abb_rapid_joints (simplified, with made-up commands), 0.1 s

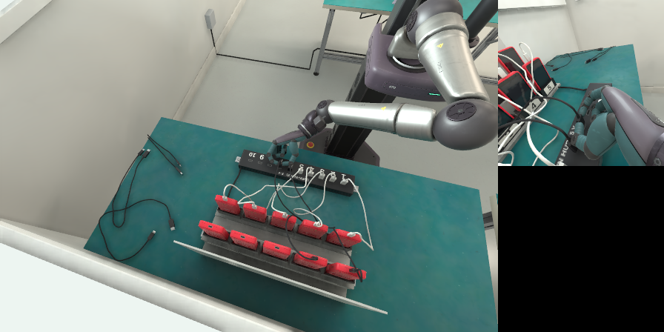R joints -6 88 -48 122 5 -67 124, 430 -314 49, 79 1 -61, 3 -100 3, 4, tips 18 32 107, 21 58 109, 6 45 63, -10 43 55, -22 42 50. Torso joints 742. Base. Camera 789 -274 754, -42 -18 -89, -29 96 -6
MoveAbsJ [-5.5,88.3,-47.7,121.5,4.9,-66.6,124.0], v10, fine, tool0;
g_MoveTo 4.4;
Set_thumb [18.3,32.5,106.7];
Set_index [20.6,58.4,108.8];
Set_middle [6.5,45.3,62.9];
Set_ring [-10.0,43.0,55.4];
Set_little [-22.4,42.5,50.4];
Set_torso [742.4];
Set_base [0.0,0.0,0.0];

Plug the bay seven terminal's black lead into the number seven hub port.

MoveAbsJ [-5.6,88.5,-47.6,121.2,5.2,-66.3,123.9], v20, fine, tool0;
g_MoveTo 0.0;
Set_thumb [19.8,50.9,96.2];
Set_index [22.4,39.9,96.3];
Set_middle [6.5,45.3,63.0];
Set_ring [-10.3,43.3,56.0];
Set_little [-22.1,42.5,50.4];
Set_base [0.0,-0.2,0.0];
